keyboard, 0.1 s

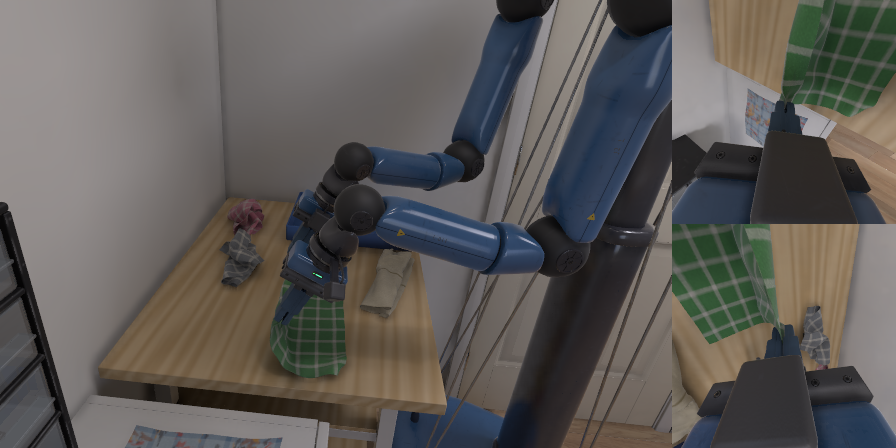R -55 462 808, -48 88 -3, -88 -48 1, 5. L -56 462 594, -48 88 0, 88 48 0, 2. Base. Camera 583, 3 44 90, 100 -6 0

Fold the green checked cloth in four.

R> a9 f7 x5 L> a8 f7 x2
